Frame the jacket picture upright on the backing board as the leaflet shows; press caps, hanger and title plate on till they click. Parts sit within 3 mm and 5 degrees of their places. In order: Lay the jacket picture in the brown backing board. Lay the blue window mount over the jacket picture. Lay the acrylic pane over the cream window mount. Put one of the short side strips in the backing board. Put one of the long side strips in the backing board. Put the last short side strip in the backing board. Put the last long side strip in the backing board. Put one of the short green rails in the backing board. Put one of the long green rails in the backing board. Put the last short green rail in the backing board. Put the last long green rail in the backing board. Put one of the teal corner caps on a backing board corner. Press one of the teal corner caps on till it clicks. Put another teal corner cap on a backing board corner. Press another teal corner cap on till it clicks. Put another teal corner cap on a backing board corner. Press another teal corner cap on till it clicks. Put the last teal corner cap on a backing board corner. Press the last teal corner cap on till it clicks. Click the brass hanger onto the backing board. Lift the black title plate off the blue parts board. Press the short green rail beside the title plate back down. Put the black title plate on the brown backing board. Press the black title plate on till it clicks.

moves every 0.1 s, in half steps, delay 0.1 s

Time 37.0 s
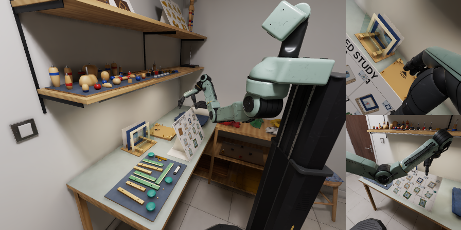C522 R534608563500600500401500512115t519487648i527625649m505626650r484626645e577597493

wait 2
Ri501500500m501500500r500488501
Ri502500500m502500500r500451492
Ri503500500m502500500r502431465
Rm502500500r503443438
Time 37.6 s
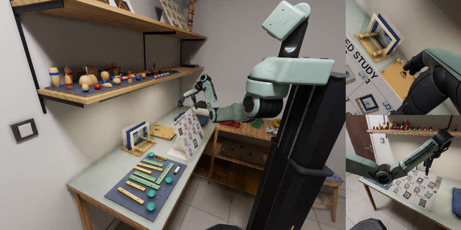C522 R534608563500600500401500512115t519487648i529625649m507626650r483589642e577597493

Rr504475447
hold
Rr500500492
hold
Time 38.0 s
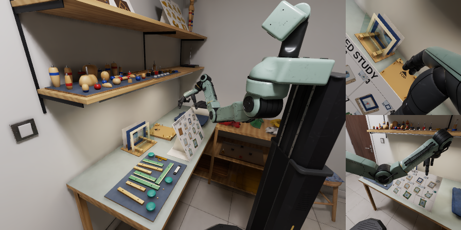C522 R534608563500600500401500512115t519487647i530625649m508626650r487548581e577597493

R500496500
R500488500e500488500
R500476500e500476500
R500466500e500466500
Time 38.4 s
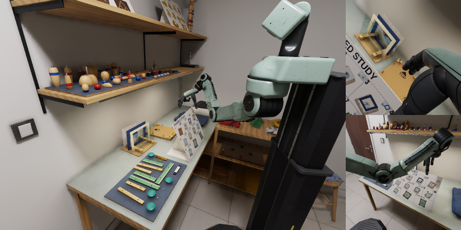C522 R534606563500600500401500512115t519487647i530625649m508626650r487548580e577595493

R500458497e500460500
R500448497e500454503
R500452500e500456503
R500460500e500460500
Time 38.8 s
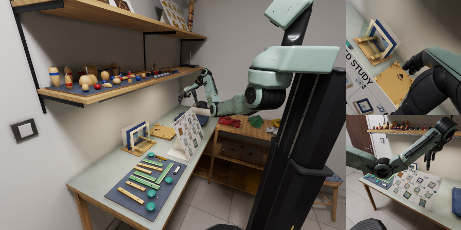C522 R534596563500600500401500512115t519487647i530625649m508626650r487548580e577587493

R500458500e500458500
R500456500e500458500
R500460500e500460500
R500462500e500462500
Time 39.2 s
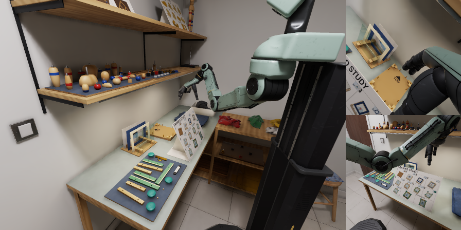C522 R534587563500600500401500512115t519487647i530625649m508626650r487548580e577577493

R500462500e500462500
R499464498e499464498
R499462498e500462500
R502460499e500462500
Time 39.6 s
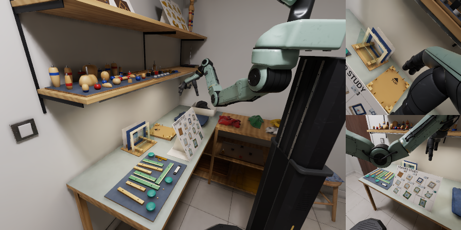C522 R534578563500600500401500512115t519487647i530625649m508626650r487548580e577569493

R502464499e502462499
R500460500e500460500
R500458500e500460500
R500460500e500460500
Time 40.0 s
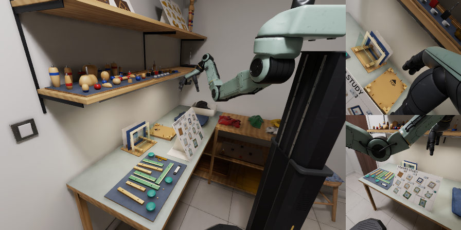C522 R534569563500600500401500512115t519487647i530625649m508626650r487548580e577560493

R499462498e500462500
R499466498e499464498
R500474500e502468496
R500486500
